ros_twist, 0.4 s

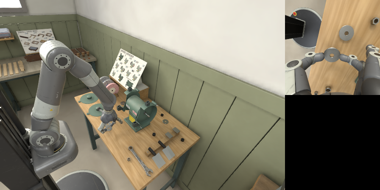R 405 51 47, -3 8 -100, 96 28 -1, 43, tips 0 -36 158, 30 108 170, 0 30 160, -30 104 172. Base. Camera 125 -645 882, 52 62 -58, 79 -61 5

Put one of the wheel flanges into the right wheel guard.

twist: {linear: {x: -0.024, y: -0.030, z: 0.047}, angular: {x: 0.12, y: 0.14, z: -0.70}}
gripper: {position: 0.028}
thumb: {thumb_x: 0.000, thumb_y: 0.000, thumb_z: 0.000}
index: {index_x: 0.000, index_y: -0.002, index_z: -0.002}
middle: {middle_x: 0.000, middle_y: 0.000, middle_z: 0.000}
ring: {ring_x: 0.000, ring_y: -0.015, ring_z: 0.007}
cmd_vel: {linear: {x: 0.000, y: 0.000}, angular: {z: 0.000}}
